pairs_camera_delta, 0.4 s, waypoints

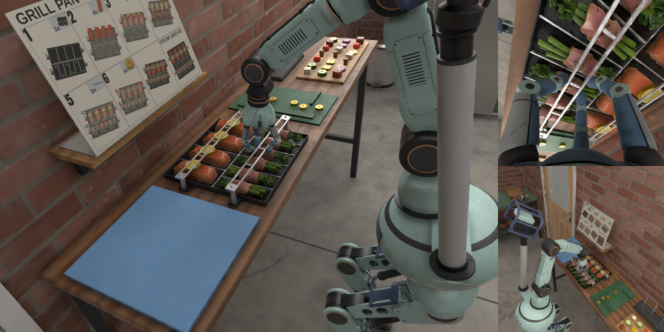R 28 -57 1081, 1 75 66, -89 -28 34, 28, tips 0 -30 147, 15 10 148, -15 10 149. Base. Camera 692, -10 -78 -62

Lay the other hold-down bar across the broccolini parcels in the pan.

position x=+0 y=+3 z=+2 grip=-15 thumb thumb_x=+0 thumb_y=+9 thumb_z=-3 index index_x=-1 index_y=-5 index_z=-1 middle middle_x=+1 middle_y=-6 middle_z=-1 | base forward=+0 left=+0 turn_left=+0.0
